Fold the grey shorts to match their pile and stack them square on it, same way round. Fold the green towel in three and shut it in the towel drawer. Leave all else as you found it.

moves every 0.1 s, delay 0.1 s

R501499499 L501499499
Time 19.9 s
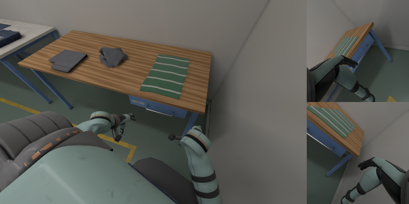C553 R544640303500600500557500582080t513490603i518589604m503590605e548624216 L467649324500600500443500418081t513510603i518411604m503410605e396598259 E534551

Re506500502
Re515500504
R501499500e517499505 L501498500
Re510499504
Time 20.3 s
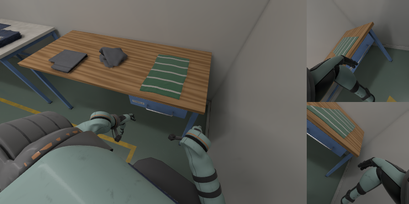C553 R544640303500600500557500582080t513490603i518589604m503590605e551624217 L467649323500600500443500418081t513510603i518411604m503410605e396598259 E534551

hold
hold
hold
B501503501
B502511506
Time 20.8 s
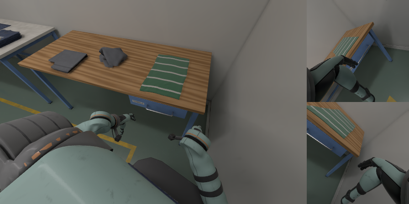C553 R544640303500600500557500582080t513490603i518589604m503590605e554624218 L467649324500600500443500418081t513510603i518411604m503410605e396598259 E534551

B504522512
B506532517
B508542523
B509551527
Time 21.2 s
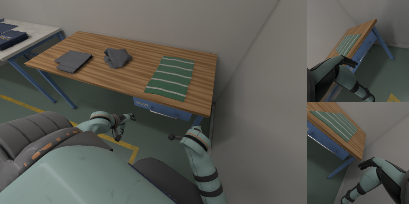C552 R543640303500600500557500582080t513490603i518589604m503590605e552624220 L466649324500600500443500418081t513510603i518411604m503410605e394598261 E534551

B510557530
B511561532
B511563534
B511563534
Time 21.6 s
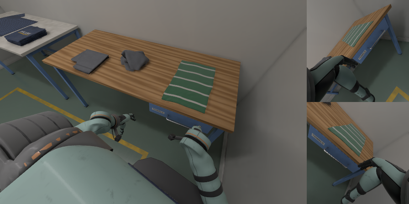C553 R544640303500600500557500582080t513490603i518589604m503590605e553624218 L466649324500600500443500418081t513510603i518411604m503410605e395598259 E534551

B510560532
B510555529
B509548525
B507539520
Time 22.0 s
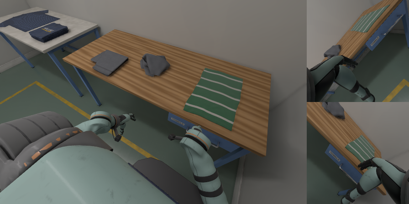C553 R544640302501600500557500582080t513490603i518589604m503590605e554624217 L467649323500600499443500418081t513510603i518411604m503410605e397598258 E534551

B505528515
B503517510
B502507504
B502505500
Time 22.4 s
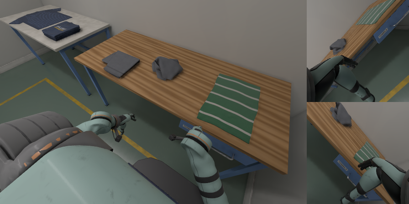C553 R545640302501600500557500582080t513490603i518589604m503590605e555624216 L468649323500600499443500418081t513510603i518411604m503410605e397599258 E534551

B505511499
B509518500
B512525500
B515532500
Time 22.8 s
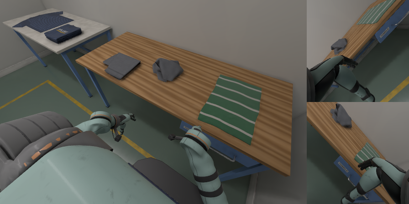C552 R543640304500600501557500582080t513490603i518589604m503590605e552624221 L466648325500600500443500418081t513510603i518411604m503410605e394599262 E534551

B518539501
B520544501
B522549500
B524554500
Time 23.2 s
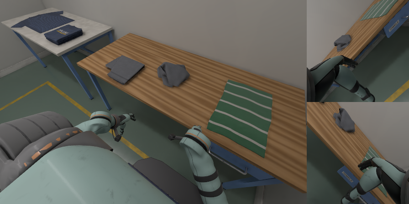C553 R544640303500600500557500582080t513490603i518589604m503590605e553624218 L466649324500600500443500418081t513510603i518411604m503410605e396598260 E534551

B526557501
B527560501
B528562500
B529562500
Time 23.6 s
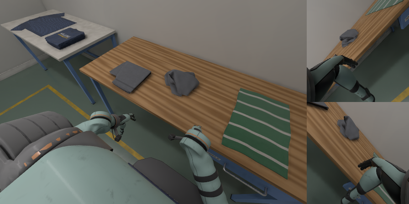C553 R544640303500600500557500582080t513490603i518589604m503590605e551624222 L466649324500600500443500418081t513510603i518411604m503410605e394598263 E534551

B529563501
B528562501
B527560500
B526557500
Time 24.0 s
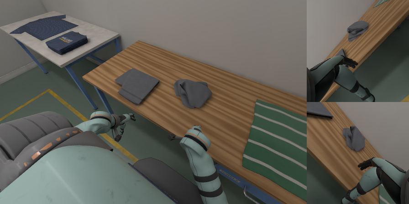C553 R544640303500600500557500582080t513490603i518589604m503590605e554624218 L467649323500600500443500418081t513510603i518411604m503410605e396598259 E534551

B525553501
B523549501
B520544500
B517539500
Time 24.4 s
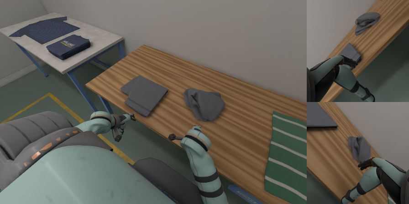C553 R544640302500600500557500582080t513490603i518589604m503590605e554624217 L467649323500600500443500418081t513510603i518411604m503410605e396598258 E534551

B515533501
B512526501
B508518500
B505511500
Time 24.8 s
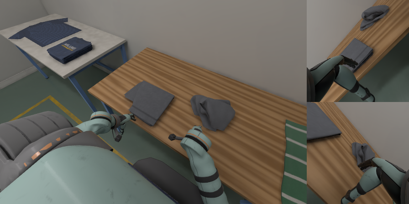C553 R545640302500600500557500582080t513490603i518589604m503590605e554624218 L467649323500600500443500418081t513510603i518411604m503410605e396599259 E534551

hold
hold
hold
hold
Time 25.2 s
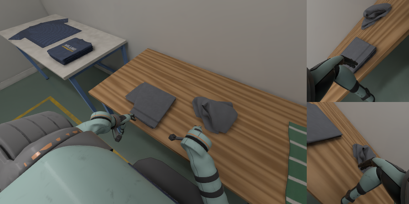C553 R544640302500600500557500582080t513490603i518589604m503590605e554624217 L467649323500600500443500418081t513510603i518411604m503410605e396599259 E534551

hold
hold
hold
hold
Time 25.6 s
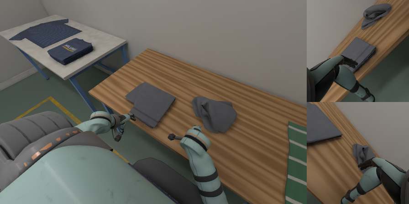C553 R544640303500600500557500582080t513490603i518589604m503590605e553624218 L467649324500600500443500418081t513510603i518411604m503410605e396598259 E534551

hold
hold
E497500
E479503
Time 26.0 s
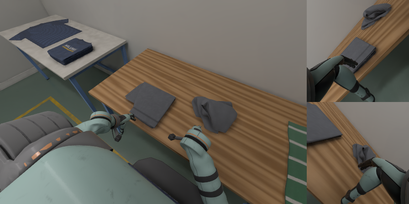C553 R544640303500600500557500582080t513490603i518589604m503590605e553624218 L467649324500600500443500418081t513510603i518411604m503410605e396598259 E534551

E450507
E422512
E410513
E420512
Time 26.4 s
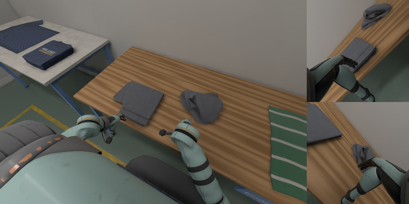C554 R535639308500600500547500588080t513490603i518589604m503590605e555623225 L455649319500600500453500412081t513510603i518411604m503410605e393598246 E527552

E448508
hold
hold
hold
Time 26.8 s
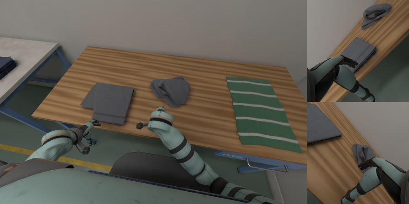C557 R508638315500600500516500599080t513490603i518589604m503590605e554622243 L429648300500600500484500401081t513510603i518411604m503410605e393597211 E509555

hold
hold
hold
R506499501 L506492513
R512499502e512500504 L511486526
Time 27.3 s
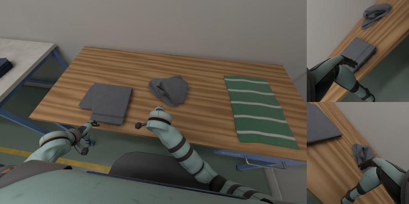C557 R508638315500600500515500599080t513490603i518589604m503590605e553622243 L429647300500600500485500401081t513510603i518411604m503411605e394597210 E508555

R514500504e517500507 L514485531
R515500505e516500506 L516486530
R515500505e513500504 L517487529
R514500504 L518488527
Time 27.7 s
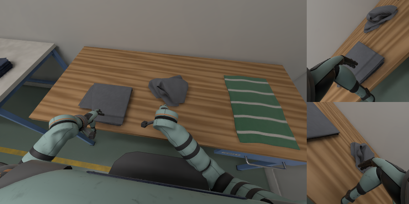C557 R513638316500600500515500599080t513490603i518589604m503590605e560622245 L435641313500600500485500401081t513510603i518411604m503410605e394604225 E508555

R514500504 L518489526
R515500504 L519491525
R516500505 L520492524
R516500506e516497506 L522493524
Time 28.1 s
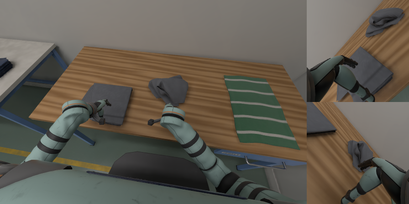C557 R519639318500600500515500599080t513490603i518589604m503590605e564622245 L442638324500600500485500401081t513510603i518411604m503410605e399610241 E508555

R515500506e518496507 L522495523
R515500506e515497504 L522497522500501500500
R516500506500497500500 L522498521500506500500
R516501506500495500500 L523499520501511500500
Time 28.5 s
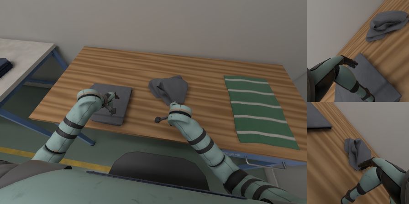C557 R525640321500600500515500599080t513490603i518589604m503590605e571621247 L451637334500600499484499401081t513510603i518411604m503410605e406614254 E508555

R516502507500494500500 L526500519501514500500
R516502508500494500500 L528501518501514500500
R517503508500494500500 L529503517501514499500
R517503508501493500500 L530504516500514499500
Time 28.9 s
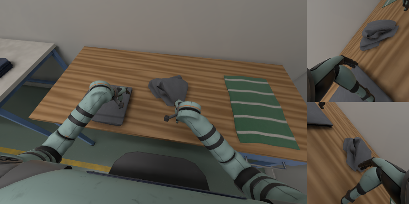C557 R533642325501600500505500600080t513490603i518589604m503590605e579619249 L464638344499600500463500407081t513510603i518411604m503410605e410613267 E508555

R517504509501493501500 L532506516500514500500
R518505510500494501500 L533507515501514500500
R518505511500494500500 L534509514501514499500
R516504510500494500500 L532509512501513499500
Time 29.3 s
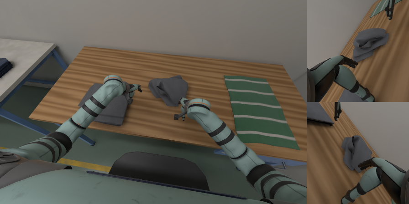C557 R540644329500600500496500600080t513490603i518589604m503590605e589615251 L477641351499600500446499416081t513510603i518411604m503410605e417611278 E508555

R510502505 L520505507500508500500
hold
hold
L499498498501500499500
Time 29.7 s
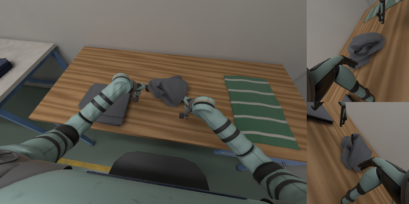C557 R544645332500600500491500600080t513490603i518589604m503590605e593613251 L486644354499600500436499423081t513510603i518411604m503410605e422610283 E508555

hold
hold
hold
hold
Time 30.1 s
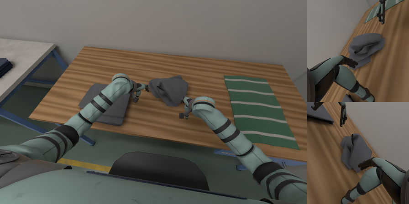C557 R544645332500600500491500600080t513490603i518589604m503590605e593613252 L486644354500600500436500423081t513510603i518411604m503410605e422610283 E508555

hold
R499497498 L500497498
hold
hold
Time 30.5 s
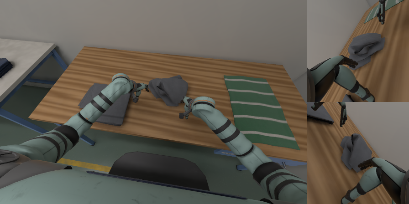C557 R544645332500600500491500600080t513490603i518589604m503590605e593613252 L486644354500600500436500423081t513510603i518411604m503410605e422610283 E508555

hold
R503499512t500503501i500498501m500499500
R505499525500502500500t500512503i500493502m500496501e499492520
R506499528t500504501i500496501m500495500
R505499527501502500500t500505500i500495500
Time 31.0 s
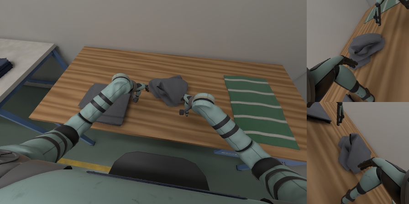C557 R545645337500600500492500600080t513493604i518587605m503589605e593611256 L486644354500600500436500423081t513510603i518411604m503410605e422610284 E508555

R504499525501503500500i500497499m500496499
R504499524t500503500i500496500m500496500
R503503526500502500500t500503500i500497500m500495500
R502507526500503500500t500504500i500497500m500498500
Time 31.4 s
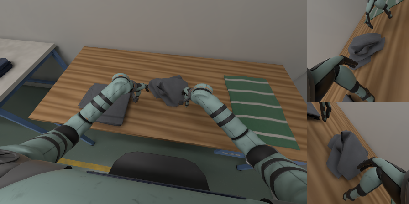C557 R547646349500600500495500600071t513498605i518581605m503583605e590608264 L486644354500600500436500423081t513510603i518411604m503410605e422610283 E508555

R500510523501502500500t500514501i500491501m500496500
R499512517501502500500t500503500i500497500m500496500
R499513509t500507500i500494500m500496500
R500512503t501517498i500488499m500492500
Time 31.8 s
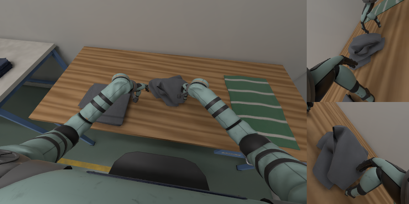C557 R548650359500600499498501600059t513506605i518575606m504579605e585605272 L486644354500600500436500423081t513510603i518411604m503410605e422610283 E508555

R500511500t500501500i500499500m500498500
R500511500t500492500i500505500
R500512500i500509500
R500512500t500492499i500506499m500502500
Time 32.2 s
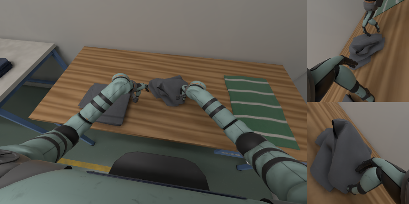C557 R548657361500600500499500600049t513511605i518571606m504574605e583605272 L486644354500600500436500423081t513510603i518411604m503410605e421610283 E508555

R500512500i500504499m500501500
R500511499
R500506499
hold
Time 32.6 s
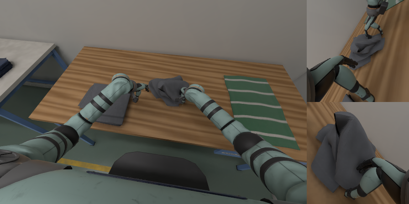C557 R548662362500600500499500600060t513503604i517576605m504575605e581606273 L486644354500600500436500423081t513510603i518411604m503410605e422610283 E508555

hold
Ri501501501 L500499500
hold
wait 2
Rt500503500i500499500m500497500
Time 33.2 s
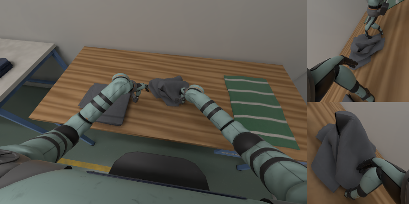C557 R548662362500600501499499600060t513503604i518576606m504576605e581606273 L486644354500600500436500423081t513510603i518411604m503410605e422610284 E508555

Rt500505500m500499500
Rt500514500i500493500m500496500
Rt500502500i501500500m500499500
Rt499500500i500498500m500498500
Rt500496500i500497500m500498500
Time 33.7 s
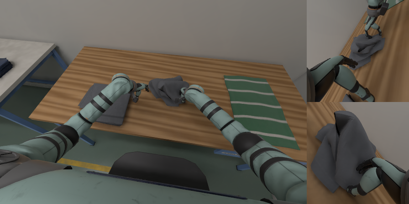C557 R548662362500600501499499600050t513511604i518574605m504573605e581606273 L486644354500600500436500423081t513510603i518411604m503410605e422610283 E508555

Rt500501500i500497500m500497500
R500502499i500495500m500496500
Rt500504500i500497500m500499500
R501501498t501514499i500490500m500496500
Rt500503500i500495500m500496500
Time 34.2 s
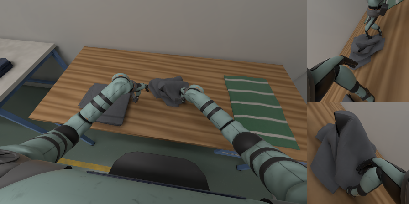C557 R548663362500600501499499600048t513510604i517572605m504570605e581606273 L486644354500600500436500423081t513510603i518411604m503410605e422610283 E508555

Ri500495500
Rt500505500i500495500m500497500
R500501498t501516497i500488499m500495499
Rt502525493i500483497m500492498
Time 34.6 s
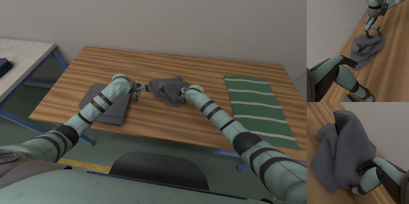C557 R548663362500600501499499600039t513516604i517568605m504566605e581606273 L486644354500600500436500423081t513510603i518411604m503410605e422610283 E508555

Rt502524492i500482497m500491498
Rt501510497i500491499
Rt499499501i500499500m500497500
Rt499496502
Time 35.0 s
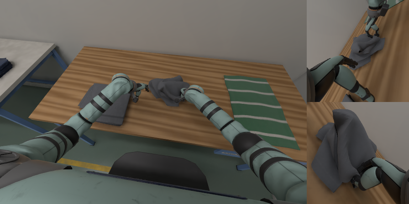C557 R548663361500600500499500600004t514538599i517553603m504557603e581606273 L486644354500600500436500423081t513510603i518411604m503410605e422610283 E508555

Rt499491503i500503501m500501501
Rt499485504i501506502m500503502
Rt499485503i501507502m500504501
Ri501506501
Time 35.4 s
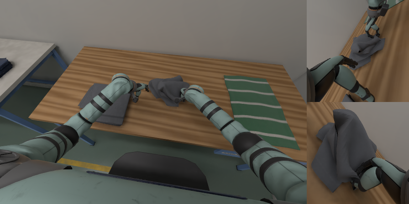C557 R548663361500600500499500600011t513532602i517554604m504557604e581606273 L486644354500600500436500423081t513510603i518411604m503410605e422610283 E508555

Ri500506501
hold
hold
Rt500503500i500499500
Rt501511498i500493498m500497499
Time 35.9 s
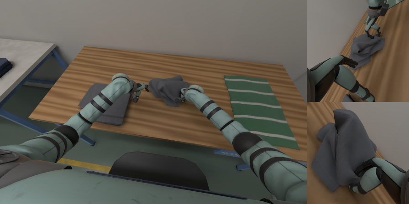C557 R548663361500600500499500600029t512519604i518560605m504561605e581606273 L486644354500600500436500423081t513510603i518411604m503410605e422610283 E508555

Rt500502500i500499500m499500500
Rt501509498i500493499m500496500
R500499499t502518494i500487497m500493499
Rt503527488i499481493m501489497
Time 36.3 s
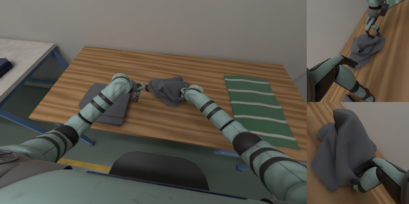C557 R548663361500600500499500600017t513526603i518555605m503558605e581606273 L486644354500600500436500423081t513510603i518411604m503410605e422610283 E508555

R500499499t503523490i499484494m500490497
Ri499486494m500492497
Rt502518491
Rt503519491i500484494m500493498
Rt503519490
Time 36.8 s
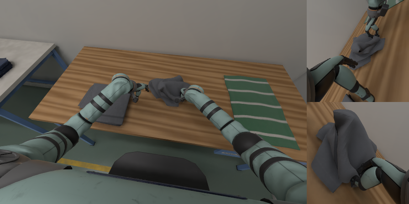C557 R548663362500600500499500600001t513536601i516550604m503551603e581606273 L486644354500600500436500423081t513510603i518411604m503410605e422610283 E508555

R501500499i500483493m501492497
Rt503521489i500482492m501491497
R500499499
hold
hold
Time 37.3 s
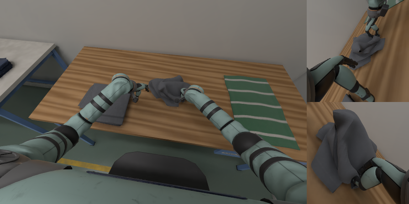C557 R548664362500600500499500600001t512536601i514549604m504550604e581606273 L486644354500600500436500423081t513510603i518411604m503410605e422610283 E508555

R502489498i503482492m500491496
R504479496
R506477495t504522489i502481492
R507478494e512497498
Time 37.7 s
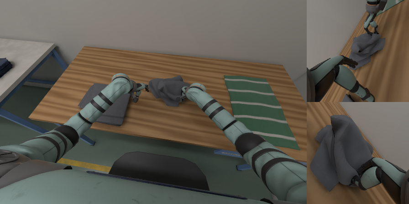C557 R549658361500600500499500600001t513536602i516549604m503549604e583606272 L486644354500600500436500423081t513510603i518411604m503410605e422610283 E508555

R508479494t503523488e513496498
R509481494i498481491m501491496
R511484494500501500500t502524487
R513485493500502500500
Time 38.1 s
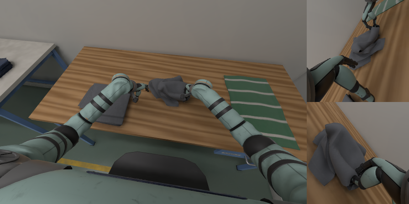C557 R553650358500600500499500600001t515536602i519549605m503549604e588605270 L486644354500600500436500423081t513510603i518411604m503410605e421610283 E508555

R515486492500502500500i498480491
R518486491500502500500
R520487490500502500500m500491496
R522488490t503525487
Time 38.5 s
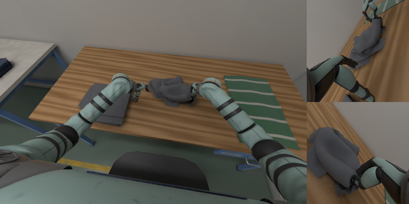C557 R560644355500600500502500600000t513535602i516549605m504548604e594605266 L486644354500600500436500423081t513510603i518411604m503410605e421610283 E508555

R526488490500502500500
R527490489i501479490m501491496
R529491488500502500500
R531492487499502499500
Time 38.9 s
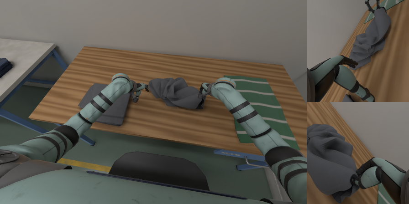C557 R571640350500600501505499600000t513536603i516549605m503548604e601603261 L486644354500600500436500423081t513510603i518411604m503410605e421610283 E508555

R533493487499502500500
R532495487500502500500
R519496492
R506497497
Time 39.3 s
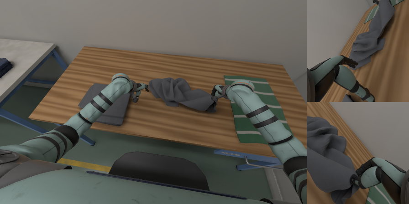C557 R585638345500600500508500600000t513536603i516549605m503548605e610601253 L486644354500600500436500423081t513510603i518411604m503410605e421610283 E508555

hold
hold
hold
hold
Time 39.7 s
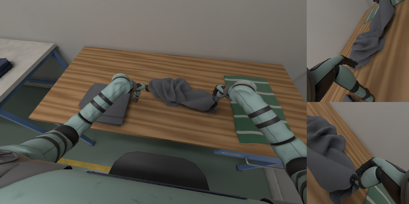C557 R586638345500600500508500600000t513536603i516549605m503548605e611600252 L486644354500600500436500423081t513510603i518411604m503410605e421610283 E508555

hold
hold
hold
hold
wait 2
